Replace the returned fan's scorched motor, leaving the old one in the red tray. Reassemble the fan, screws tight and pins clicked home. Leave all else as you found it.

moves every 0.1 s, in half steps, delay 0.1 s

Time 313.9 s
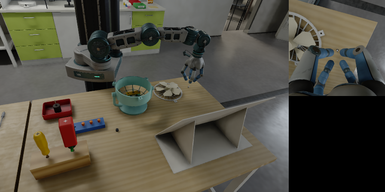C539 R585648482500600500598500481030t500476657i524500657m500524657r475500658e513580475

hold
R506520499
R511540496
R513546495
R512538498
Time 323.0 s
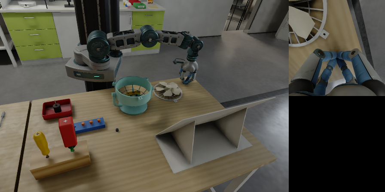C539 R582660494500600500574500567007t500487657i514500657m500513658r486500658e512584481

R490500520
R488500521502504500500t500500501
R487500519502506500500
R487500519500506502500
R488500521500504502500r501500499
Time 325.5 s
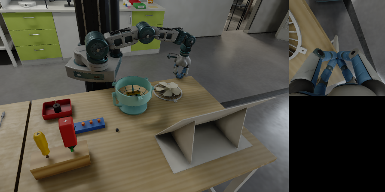C539 R574660510500600500580500560007t500487657i514500657m500513658r487500657e507582487

hold
R498500500t500492500i508500500m500509499r492500500
Rm500509500
Rm500508500
Rm500503500
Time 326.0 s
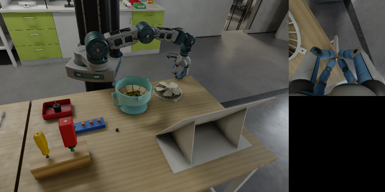C539 R574660510500600500580500560021t500480657i520500657m500520657r481500657e507582487

Rm500501500
hold
hold
R500484500
R500464500
R500442500
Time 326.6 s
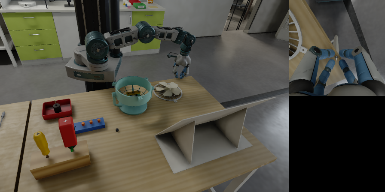C539 R574658510500600500580500560023t500479657i521500657m500521657r479500657e507582487

R498432500
R500436500
R500450500
R500472500
Re500502500
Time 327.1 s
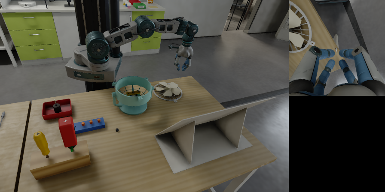C539 R574643510500600500580500560023t500479657i521500657m500521657r479500657e506574487

R500498500
hold
Rt500499501r499500501
Rt500489504i514500505m500510504r485500505
Rt500467507i546500507m500534507r457500507
Rt500450505i573500498m500555504r417500492
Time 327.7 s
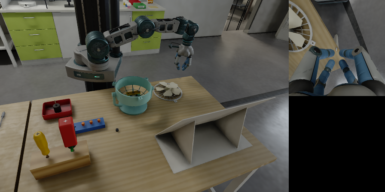C539 R574643510500600500580500560028t500476659i524500659m500523658r476500659e506575487

Rt500446497i579500482m500556497r417500480
Rt500460493m500542493r439500474
Rr471500481
Ri514500490m500511497r488500490
Ri511500491
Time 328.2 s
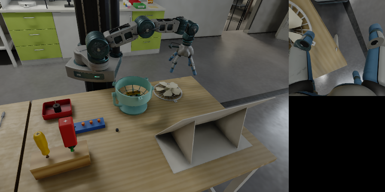C539 R574643510500600500580500560160t500409658i613500647m500589659r381500642e506575487

hold
Re500480502
Re501464504
Re501458506
Re502458508
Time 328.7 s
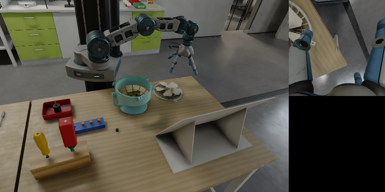C539 R574643510500600500580500560160t500407658i623500639m500594657r376500638e506571487

Re502458510
Re502460512
Rt500503500m500496500e503462514
R498498502500508498500t500512500m500488500
R496500503501518496500e493478504
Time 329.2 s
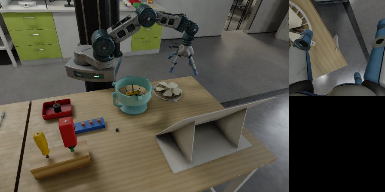C539 R574643510500600500580500560160t500408658i623500638m500593658r376500638e507560490

R493500504503528493500t500510499m500489499
R491498506503534493500t500510499m500489499
R491498508503538493500t500511500m500489500
R493498507505538493500t500512500m500488500
R491500508505538493500t500513500m500487500
